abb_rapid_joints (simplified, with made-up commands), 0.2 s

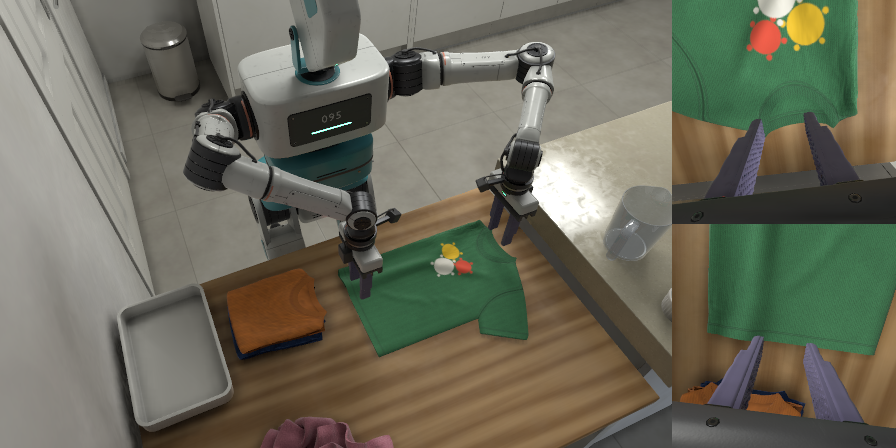R joints 120 13 -125 101 -65 60 -17, 428 -48 886, 3 0 -100, 100 1 3, 46. L joints 106 68 -108 111 -87 83 -48, 425 338 886, 3 0 -100, -100 -1 -3, 46. Torso joints 319. Base. Camera 1041 -337 1952, -59 22 -78, 38 93 -2
T_ROB_R: MoveAbsJ [119.6,13.0,-124.8,101.4,-65.2,60.0,-17.3], v10, fine, tool0;
T_ROB_R: g_MoveTo 46.3;
T_ROB_L: MoveAbsJ [105.5,68.2,-108.3,111.0,-87.4,82.9,-47.6], v10, fine, tool0;
T_ROB_L: g_MoveTo 45.7;
Set_torso [318.9];
Set_base [0.0,0.0,0.0];

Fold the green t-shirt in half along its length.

T_ROB_R: MoveAbsJ [116.1,12.1,-124.4,93.3,-64.3,62.4,-23.2], v200, fine, tool0;
T_ROB_L: MoveAbsJ [103.5,62.6,-107.8,103.0,-86.6,82.2,-50.2], v200, fine, tool0;
